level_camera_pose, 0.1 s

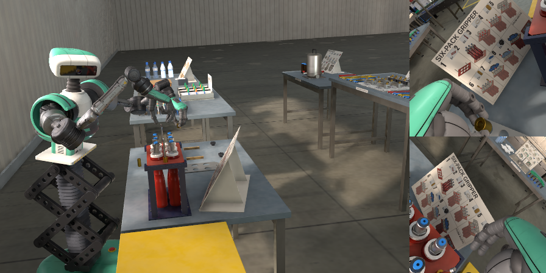R -191 389 1598, -1 100 -1, 92 1 39, 32, tips 15 23 124, 23 70 125, 7 70 126, -10 40 66, -22 39 60. L -163 530 2076, 0 100 0, -82 0 57, 11, tips 15 -32 124, 24 -58 126, 6 -58 125, -10 -42 56, -22 -42 51. Base. Camera 799, -2 28 96, 100 5 0
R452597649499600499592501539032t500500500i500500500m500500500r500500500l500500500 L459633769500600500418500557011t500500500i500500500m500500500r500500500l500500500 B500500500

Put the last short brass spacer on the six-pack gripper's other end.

L456626756500600500429500571000t502487496i498509497m500506497
